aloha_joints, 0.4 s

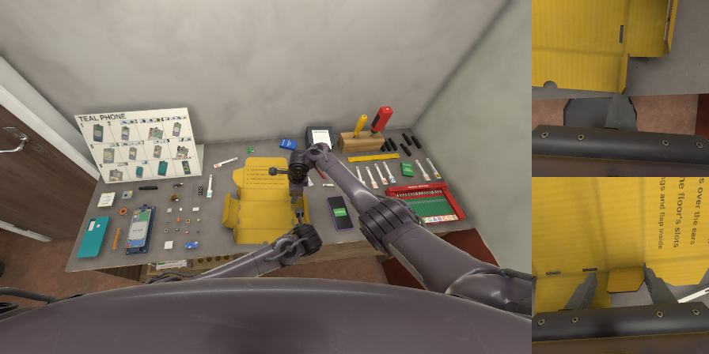R joints 39 7 -38 41 -56 -57 -9, 542 -111 839, 0 0 -100, 100 -2 0, 67. L joints 11 0 -67 76 4 -75 62, 335 -110 836, 20 0 -98, -2 -100 0, 0. Torso joints 915. Base. Head 0 57. Camera 126 -1 1612, 54 0 -84, 0 -100 0
[0.187, -0.003, -1.173, 1.318, 0.070, -1.311, 1.086, 0.00, 0.680, 0.118, -0.659, 0.708, -0.983, -0.993, -0.164, 0.61, 0.915, 0.000, 0.000, 0.000, 0.000, 1.000]

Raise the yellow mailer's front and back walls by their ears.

[0.234, 0.042, -1.272, 1.356, 0.138, -1.289, 1.120, 0.00, 0.663, 0.127, -0.650, 0.748, -1.012, -1.012, -0.135, 0.61, 0.915, 0.000, 0.000, 0.000, 0.002, 1.000]
